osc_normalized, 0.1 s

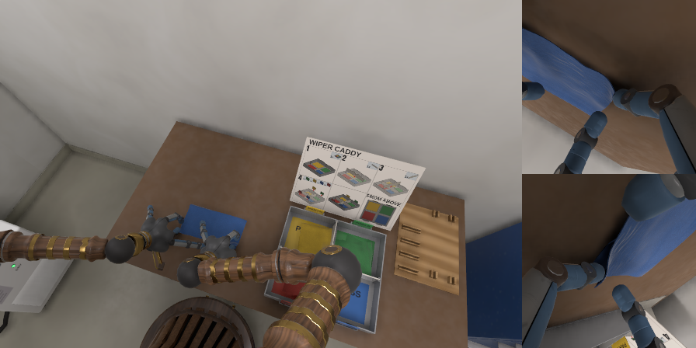R 487 -78 31, 59 -17 -79, 76 -22 62, 19, tips 0 -21 179, 145 0 158, 1 18 178, -144 0 159. L 482 154 29, 59 -17 -79, -76 21 -62, 19, tips 0 20 179, 142 0 161, -1 -18 178, -142 0 161. Base. Camera 257 -259 1090, 45 15 -88, 31 -95 0

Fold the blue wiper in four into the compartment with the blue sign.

[-0.034, 0.001, 0.002, 0.007, 0.037, 0.000, 0.83, 0.000, 0.000, 0.000, 0.000, 0.000, 0.000, 0.000, 0.000, 0.000, 0.000, 0.000, 0.000, -0.034, 0.000, 0.002, 0.014, 0.041, 0.001, 0.83, 0.000, -0.007, -0.004, 0.000, 0.000, 0.000, 0.007, 0.003, 0.000, 0.000, 0.000, 0.000, 0.000, 0.000, 0.000]
